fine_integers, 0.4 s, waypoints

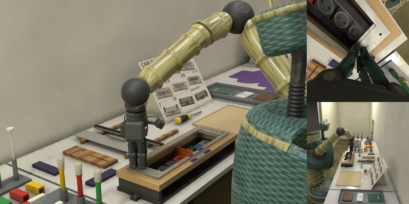R 438 243 94, -1 0 -100, -67 74 0, 7. Base. Camera -621 964 698, 77 -57 -30, -60 -80 -2
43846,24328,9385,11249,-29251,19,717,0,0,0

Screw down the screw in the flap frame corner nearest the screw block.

43625,25300,9374,-3317,-31227,105,40,12,3,1
